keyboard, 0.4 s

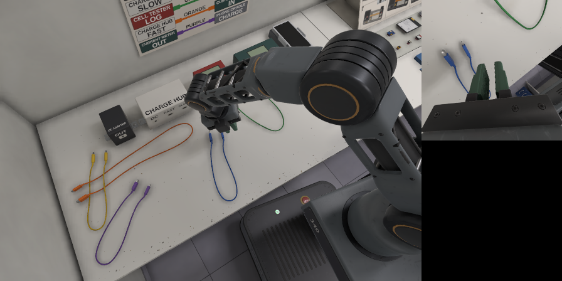R 50 696 379, 40 92 5, 91 -40 11, 13. Base. Camera 793, -1 90 43, 100 1 0

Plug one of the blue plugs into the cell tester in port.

> d1 w1 B 14 0 1.0
